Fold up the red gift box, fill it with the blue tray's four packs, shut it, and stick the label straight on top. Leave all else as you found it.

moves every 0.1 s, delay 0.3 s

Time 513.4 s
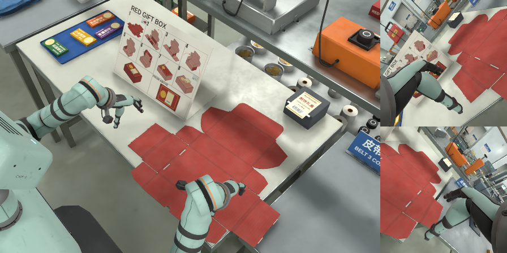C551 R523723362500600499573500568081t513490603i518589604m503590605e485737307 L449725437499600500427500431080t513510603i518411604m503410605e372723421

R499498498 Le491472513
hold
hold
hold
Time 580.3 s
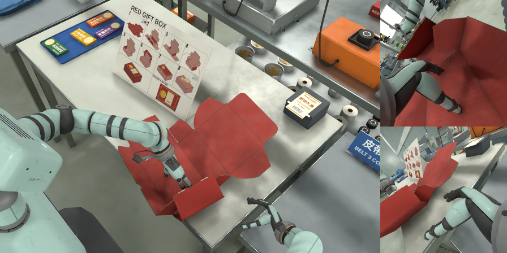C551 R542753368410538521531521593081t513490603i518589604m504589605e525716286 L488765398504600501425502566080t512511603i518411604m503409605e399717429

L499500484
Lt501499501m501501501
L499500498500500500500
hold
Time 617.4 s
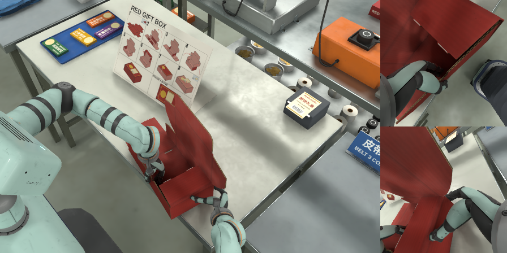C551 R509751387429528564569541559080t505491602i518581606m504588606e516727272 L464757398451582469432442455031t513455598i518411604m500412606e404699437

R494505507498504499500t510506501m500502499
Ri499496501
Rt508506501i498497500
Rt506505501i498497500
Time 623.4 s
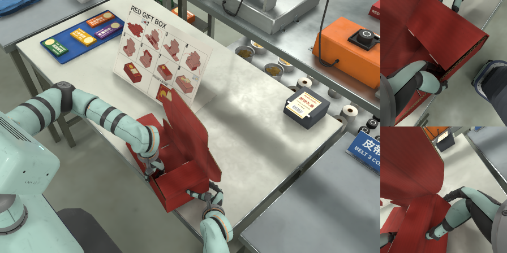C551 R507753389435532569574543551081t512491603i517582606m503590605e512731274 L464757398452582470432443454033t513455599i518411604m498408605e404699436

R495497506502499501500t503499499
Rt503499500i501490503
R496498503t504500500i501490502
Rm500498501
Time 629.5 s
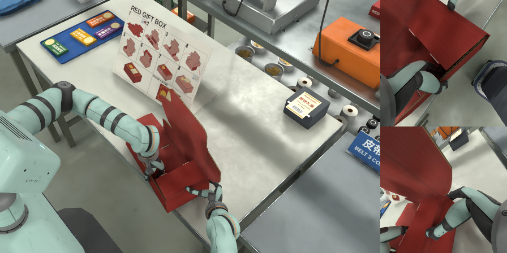C551 R506750392426523564567539563081t515493602i518583606m504589606e516727276 L464757398452582470431443455033t513456599i518411604m499408605e404699437

Rt489504501i498494501m500500499
R497507502499500498500m500501499
Rt487504501i497495500
Rm500501500
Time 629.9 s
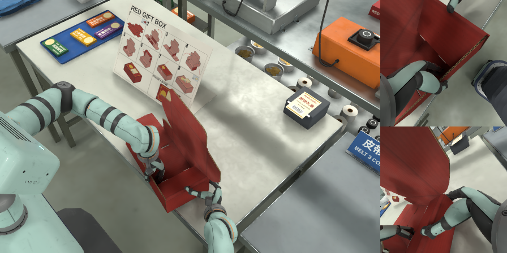C551 R505752392428524566569532564081t523491601i519582606m503588606e514729275 L464757398452582470431443454033t513455599i518411604m498408605e404699436

Rt485504501
Rt481505500
Rt483505500
Rt481505500i498494501
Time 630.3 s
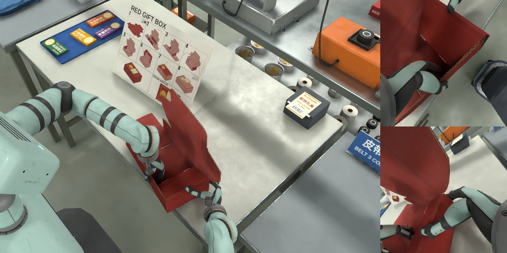C551 R505753392428524565569532564081t524490602i518582606m503589605e514729276 L464757398452582470431443454033t513455599i518411604m498408605e404699436

Rt480505500
Rt479506500i498493501
Rt478506500i498492502
Rt477506500
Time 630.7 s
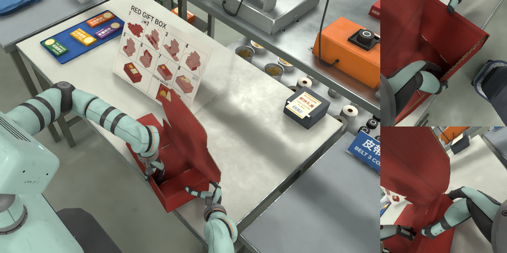C551 R505752392428524565569533564081t523490601i518582606m503589605e514729276 L464757398452582470431443455033t513455599i518411604m499408605e404699436

Rt476507499i498492501
Rt475507499
Rt474507498i498493501
Rt474507498
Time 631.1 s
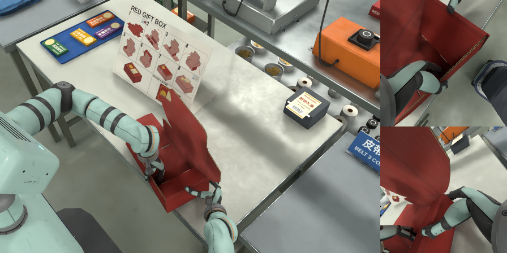C551 R505752392428524565569533564081t522490602i517582606m503589605e515729276 L464757398452582470431443455033t513455599i518411604m498408605e404699436

Rt473507498
Rt472508498i499493501
Rt472508497
Rt471508497
Rt470508497
Rt472508497i500494501
Rt469509496
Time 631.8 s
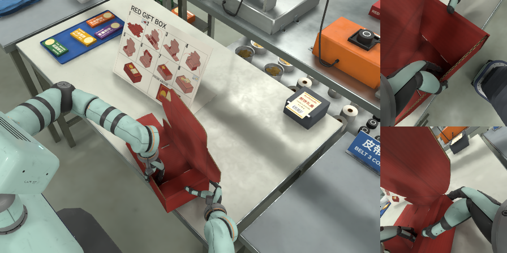C551 R506752392428523565569534564081t520490602i517582606m503589605e515729276 L464757398452582470431443455033t513455599i518411604m498408605e404699436

Rt468510496
Rt471510497
Rt472509497
hold
Rt473509497
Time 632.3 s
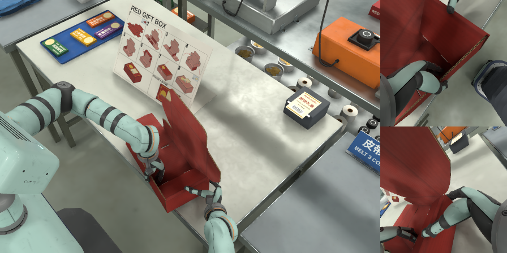C551 R506752392428523565569534564081t520489602i517581606m503589605e515729276 L464757398452582470431443455033t513455599i518411604m499408605e404699436

Rt474509498
Rt475508498
Ri500495501
Rt476508498
Rt477508499
Rt478508499 L498504498t501498500m502489498
Rt479508499 L498491499t500499500m501496500
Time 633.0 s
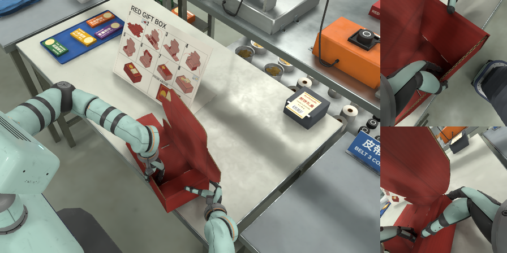C551 R506752392428523565569534564081t520488603i518581606m503589605e515729276 L464757398452582470431443455033t513455599i518411604m498408605e404699436

Rt480508500 L498476500t500501500m500501500
Rt481509500i499496500 L500466500497505500500t500502500i500498500
Rt482510500i499497500 L502467498498509497500t500502500i500497499
Rt482510500 L504478496498513495500t500502500i500497499e500498500
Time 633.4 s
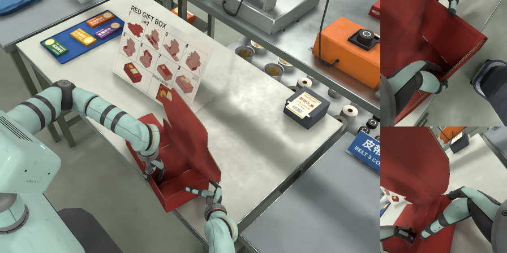C551 R506753393428524565569534564081t521486602i518580606m503589605e515729276 L464754398450581469432441456036t513455599i518411604m499403604e404698437

Rt483509501i499496501 L506490495498516494500t500511502m501501500
Rt484508501i498495501 L507495495499517493500t500523504i500501500m503501500
Rt485508501 L507496495499517492500t500529504i500503501m504502500
Rt487509501i498496501 L507497494498516492500t500528503i500504501
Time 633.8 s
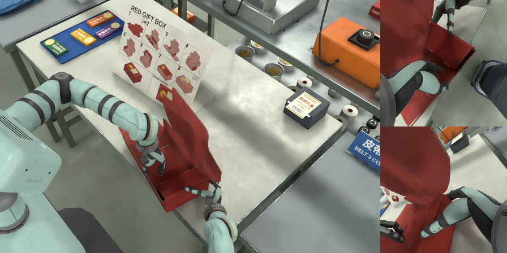C551 R505753392428524565569534564081t522487602i518581606m503589605e514729276 L466743397451583474423444468038t513458599i518408603m499408605e404692439

Rt488509501 L507497494498516492500t500520502i500504502m502501501
Ri499497500 L507496495499517492500i500505502
Rt487508501 L506497494499517493500t500506500i500505501m501501500
R498505501i499497500 L506497494498516493500i500505501m500503500
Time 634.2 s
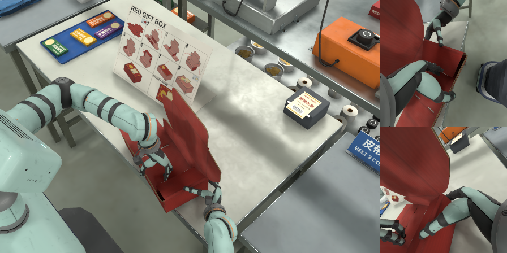C551 R505753392428524565569533564081t523486601i517581606m503589605e514729276 L469742395455588485412454491066t513489604i518411604m502410605e404696437

L506498495498516492500i500504500m500504500
Ri499495501 L506498495498516492500i500504500m500504500
L507497495498516492500i500504500m500504500e500513495
L507498495498516492500i500504500m500505500e501514494
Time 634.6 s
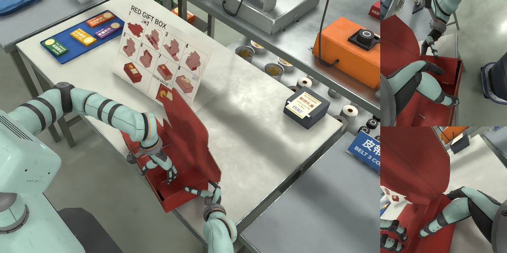C551 R505753392428524565569533564081t524487601i517582606m503589605e514729276 L473741392463593494408464515070t513498605i518417606m503412605e404700436

L506498495499516492500m500505500e501511495
L506497495498517493500m500505500e501509495
L506497495498517493500m500504500
L506498495498516492500m500504500
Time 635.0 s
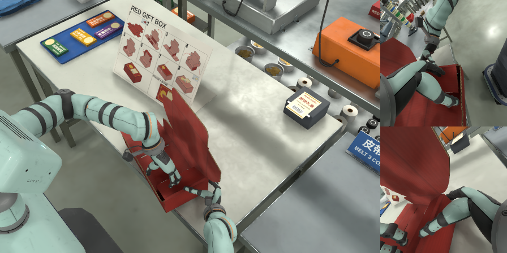C551 R505753392428524565569533564081t524487601i517582606m503589605e514729276 L476740390472596498410474536066t513498605i518422606m503416605e404705434

L505498495498516492500
L506498496498516493500
L506498496498517493500
L506498495498517493500
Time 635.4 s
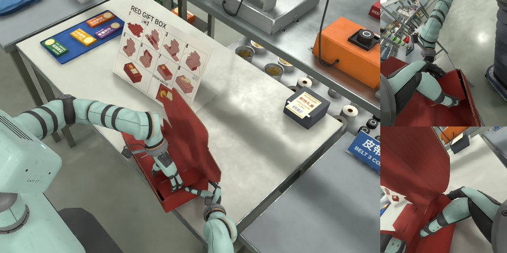C551 R505753392428524565569533564081t524487601i517581606m503589605e514729276 L480740388485599502422487561062t513498605i518423606m503423605e405708432

Ri499495501 L505501495498515493500
L503513496498511495500
L502524497499507497500e498520487
L501529497
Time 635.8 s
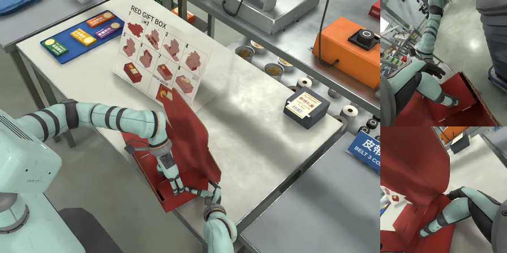C551 R505753392428524565569533564081t524487601i517581606m503589605e514729276 L484739385496600501438496579062t513498605i518423606m503423605e407711430

L500529498
L499527500
L498523501
L498514501
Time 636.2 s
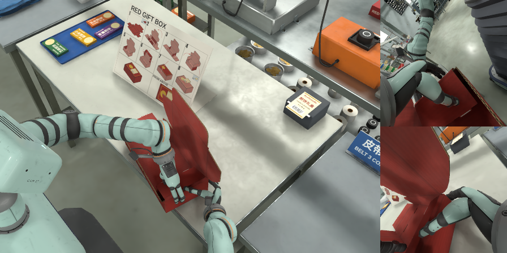C551 R505753392428524565569533564081t524487601i517581606m503589605e514729276 L485750384500600500446500584062t513498605i518423606m503423605e406718425

hold
Ri500495501
hold
hold
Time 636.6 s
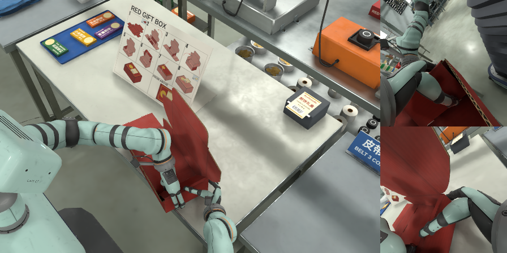C551 R505753392428524565569533564081t524487601i517581606m503589605e514729276 L485758384500600500446500584062t513498605i518423606m503423605e404723421

Lt500499499
Ri499496500 L499499501
hold
L499499501
Ri498495501
Ri498494502
Ri498493502 Lt500500501
Ri499495501
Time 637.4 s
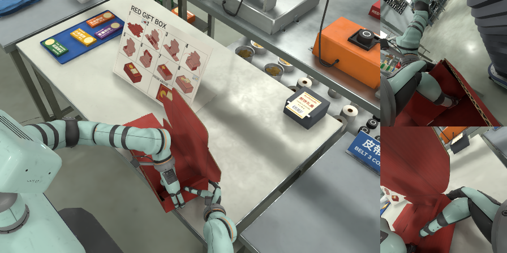C551 R505753392428524565569533564081t524487601i518581606m503589605e514729276 L485758384500600500446500584062t513498604i518423606m503423605e404723422

hold
Ri499497500
hold
Ri499498500 Lt499500500
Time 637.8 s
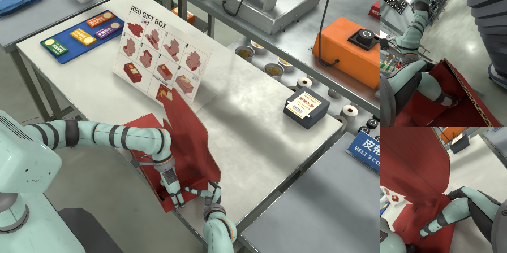C551 R505753392428524565569533564081t524487601i517581606m503589605e514729276 L485758384500600500445500584062t513498605i518423606m503423605e404723422

hold
hold
Lt500499500
hold
hold
Ri499496501
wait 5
L499499500t500501500i500501500m500502500
Ri498497500 L499499499i500504500m500505500
L500499498499501500500m500505500
L500499498i500504500m500505500
L500499498i500504500m500505500
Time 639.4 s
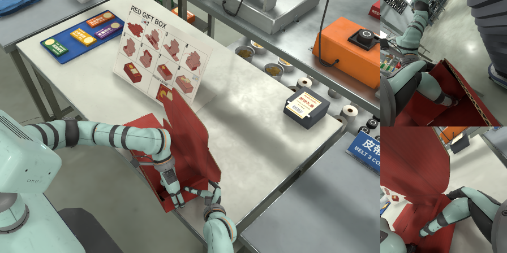C551 R505753392428524565569533564081t524487601i517582606m503589605e514729276 L485758384500600500445500584061t512498605i518424606m503425605e404723422

Ri499496501 L500499498500501499500i500504500m500505500
L500499498t501500500i500504500m500505500
L500499498i500504500m500505500
Ri500496501 L500499498i500505500m500505500
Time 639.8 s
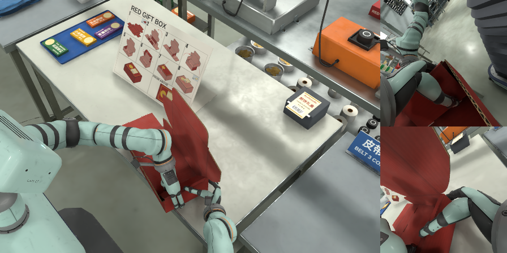C551 R505753392428524565569533564081t524487601i517582606m503589605e514729276 L485758383500600500446500584057t512500605i518429606m503431605e405723421

L500499498t500499500i500505500m500505500
L500499498500501500500i500505500m500505500
L500498498i500506500m500505500
R498503501499500499500 L500499498i500506500m500505500
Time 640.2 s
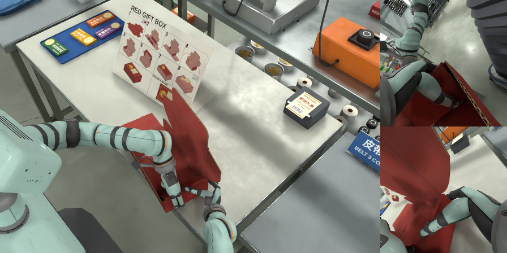C551 R505753392428524565569533564081t524487601i517582606m503589605e514729276 L485758382500600500447500585052t513501604i518435606m503437605e405723421

R498501501 Li500506500m500505500
R498500501499501499500 L499499499i500506500m500505500
R498500500498501500500i499497500 L499498498500501500500i500506500m500503500
R498499500498501500500i500497500 L499498498i500506500m500499500
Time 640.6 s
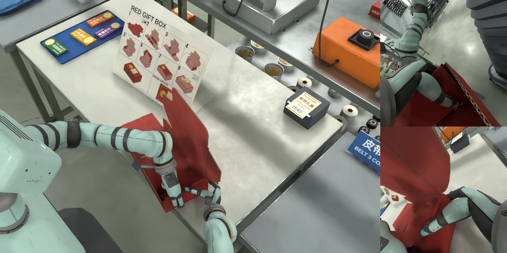C551 R505753392428524565569534564081t524488602i518582606m503589605e514729276 L486758381500600500448500585046t512501604i518442606m503443605e406723420

R498498500499501500500 L500499498i500507499
R497498500499501500500i500495501 Lt500491501i500505498m500503499
R498498500499501500500i500494502 L499499498t501476500i499512495m500509497
R498498500499501500500i500493502 L499499498t502464495i499518491m500512495
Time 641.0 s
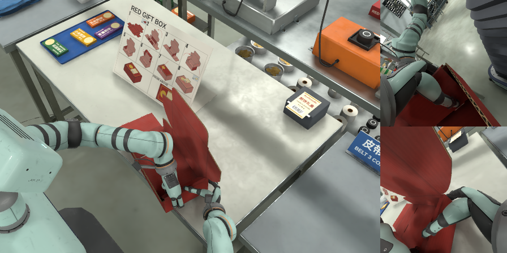C551 R505752392428524565569537562081t519489602i517583605m503589605e514730275 L486758380500600500449500586042t512501604i518447606m503445606e406723420

R498497499498500501500t495504500 L500498498500501500500t502467494i499519491m500510496
R498496499t495503500i501494501 L500498498t502473490i499519491m501511497
R498496499499501501500t495503500 Lt501481492i498522491m501512498
Rt497502500 L499498499t501479491i497524489m501512497
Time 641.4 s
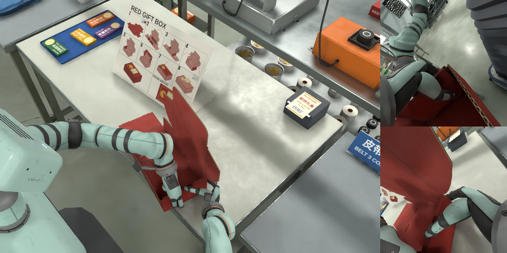C551 R504751392429524566569539561081t515491602i517583606m503590605e513730275 L486759380500600500449500586009t514478604i517458602m503455602e407723420

Rt501502501 Lt502475490i497523487m501512496
Rt498502501 Lt502470487i497520487m502511496
Rt498502500 Li497518488
Ri499496501
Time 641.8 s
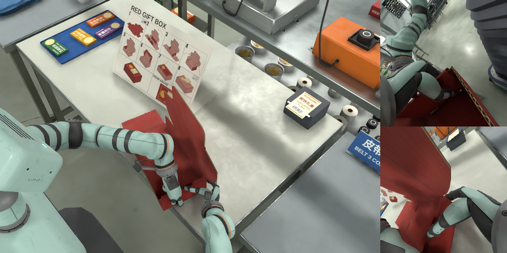C551 R504750392429524566569541560081t512493602i518582606m503590605e513730275 L486758379500600500449500586004t513479604i517463603m503462602e407723420

Rt499501500
Rt502501500 Li497517489m502510494
Rt499501500
Rt499501500 Lm502511493
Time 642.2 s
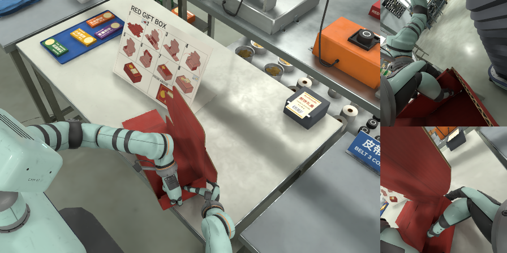C551 R504750392429524566569541560080t512493602i518583606m503590605e513730275 L486758379500600500449500586003t513480604i517464603m503463604e407723420

Rt499501500i499496500
Rt502500500
Rt498501500 Li497516490m502512492
hold
Rt498501500i500494501
Ri500493502
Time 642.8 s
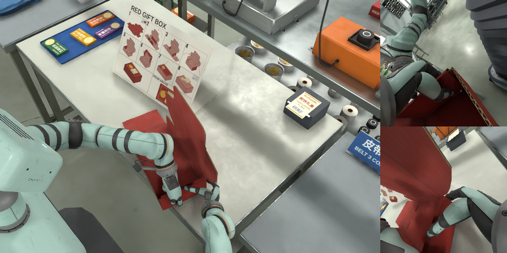C551 R504750392429524566569541560080t513493602i517583605m503590605e513730275 L486758379500600500449500586003t513480604i517464603m503463604e407723420

Rt500501501i500493502 Li497516491m502513491
Rt502500500
Rt498501500
Rt498501500i499494501
Rt499501500i499495500 Li497515491m502514490
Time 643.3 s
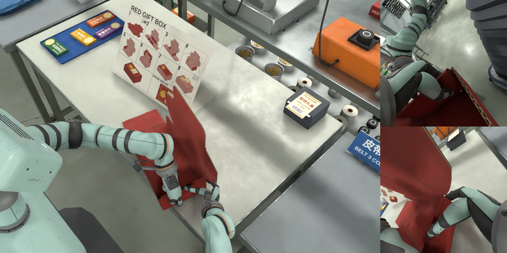C551 R504750392429524566569541560080t512493602i518582606m503590605e513730275 L486758379500600500449500586003t513480604i517464603m503463604e407723420

hold
Rt502501500
Rt498501500i499494501 Li497513492
Ri499493502
Rt498501500i499492502 Lm502515489
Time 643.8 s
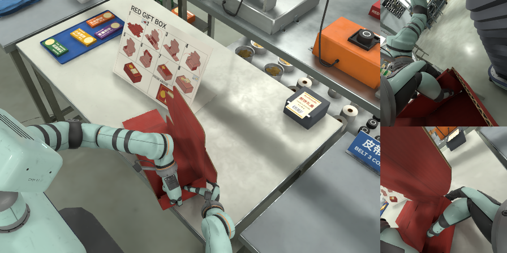C551 R504750392429524566569541560080t512493602i517582606m503590605e513730275 L486758379500600500449500586003t513480604i517465603m504464604e407723420

Ri500493501
Rt500501500i500494501 Li497512493m502515488
Rt502501501
Rt498501500
Rt498501500
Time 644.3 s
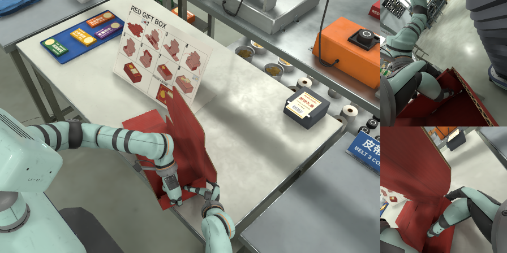C551 R504750392429524566569541560080t512493602i517582606m503590605e513730275 L486758379500600500449500586003t513480604i518465603m504464604e407723420

Rt499501500
Ri499495501 Li498511494m502516488
Rt502501500
Rt498501500
Lm502517486
hold
Rt499501500i499495500
Rt500501500
Rt502500500i499496500
Rt498501500i499496501
Rt498501500i499495501
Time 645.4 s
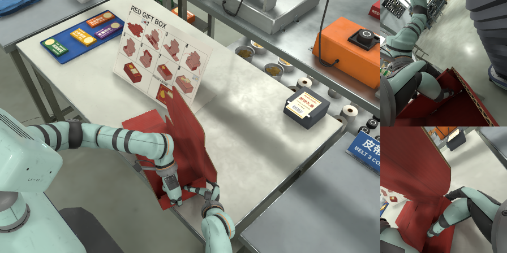C551 R504750392429524566569541560080t512494602i518582606m503590605e513730275 L486758379500600500450500586003t513480604i517464603m504464603e407723420

Rt499501500i499494501
Ri499493501
Rt502500501i499492502
Rt498501500
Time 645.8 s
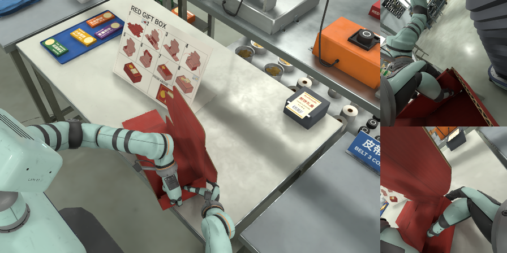C551 R504750392429524566569541560080t512494602i517583606m503590605e513730275 L486758379500600500450500586003t513480604i517464603m504464603e407723420

hold
Rt498501500i500493501
Ri500494501
Rt502500500
Rt498501500i499495500 Lt501469487
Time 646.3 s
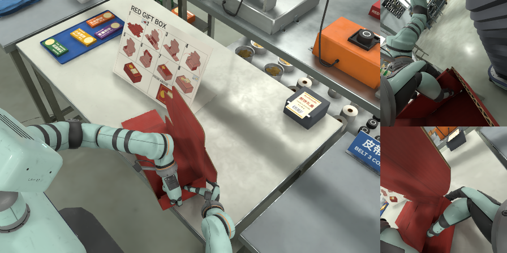C551 R504750392429524566569541560079t512494602i517582606m503590605e513730275 L486758379500600500450500586003t513480604i517464603m504464603e407723420

Rt498501500i499496500
Rt499501500
Ri499495501
Rt502501500i499494501
